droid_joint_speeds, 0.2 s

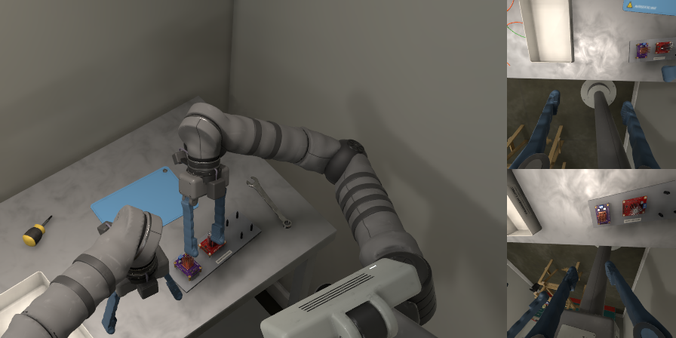R joints 68 45 -50 105 -125 140 17, 434 -178 194, -32 35 -88, -18 -93 -31, 57. L joints 116 23 -99 111 -98 100 -147, 415 26 231, 0 0 -100, -35 -94 0, 124. Camera -104 492 1542, 34 -52 -79, -79 -61 6

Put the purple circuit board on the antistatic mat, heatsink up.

[0.20, -0.18, -0.71, -0.11, -0.64, -0.18, 0.00, 0.54, 0.00, 0.00, 0.00, 0.00, 0.00, 0.00, 0.00, 0.00]
